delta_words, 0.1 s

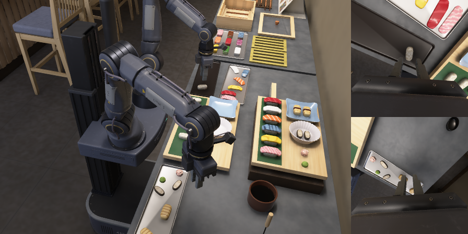R 76 722 563, 1 100 0, 43 0 -90, 16. L 152 822 1272, 0 100 0, 16 0 -99, 32. Base. Camera 1753, 1 65 76, 100 -2 0

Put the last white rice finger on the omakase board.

R right 0 L down 20 tipaway 0
